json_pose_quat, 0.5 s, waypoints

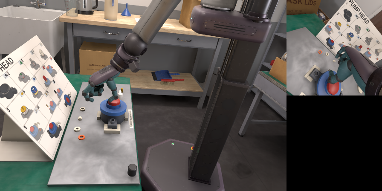R 419 383 117, 0 0 -100, 88 48 0, 32, tips 16 13 112, 16 77 109, 6 44 74, -10 40 66, -22 39 60. Camera 199 975 512, 11 -87 -49, -97 -19 12
{"arm": {"position": [0.419, 0.383, 0.117], "rotation": [0.002, 0.512, 0.859, -0.002], "gripper": 0.032, "thumb": [0.016, 0.013, 0.112], "index": [0.016, 0.077, 0.109], "middle": [0.006, 0.044, 0.074], "ring": [-0.010, 0.040, 0.066], "little": [-0.022, 0.039, 0.060]}}

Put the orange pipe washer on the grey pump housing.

{"arm": {"position": [0.456, 0.464, 0.074], "rotation": [-0.001, 0.486, 0.874, 0.001], "gripper": 0.021, "thumb": [0.016, 0.022, 0.106], "index": [0.017, 0.070, 0.107], "middle": [0.006, 0.043, 0.074]}}
